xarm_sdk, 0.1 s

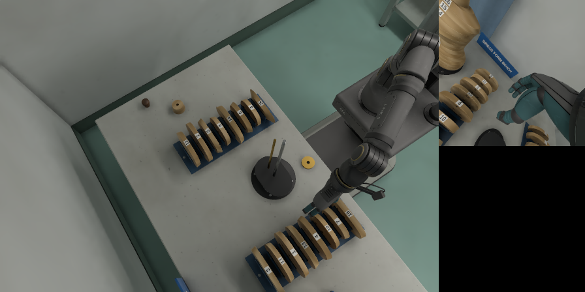R 533 198 340, -1 0 -100, 100 1 -1, 43, tips 13 12 105, 18 69 106, 3 67 105. Base. Camera 815 239 1302, -15 -33 -93, -84 54 -6
arm.set_servo_cartesian([532.9, 197.6, 339.6, -179.7, 0.1, 90.8])
arm.set_gripper_position(455)
arm.move_thumb(12.7, 12.2, 104.6)
arm.move_index(17.6, 69.1, 105.6)
arm.move_middle(3.5, 66.8, 105.4)
base.move(0.0, 0.0, 0.0)

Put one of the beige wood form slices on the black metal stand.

arm.set_servo_cartesian([573.6, 220.3, 292.2, -180.2, -0.1, 91.1])
arm.set_gripper_position(289)
arm.move_thumb(12.7, 18.8, 104.6)
arm.move_index(17.6, 61.9, 105.5)
arm.move_middle(3.5, 59.4, 105.4)
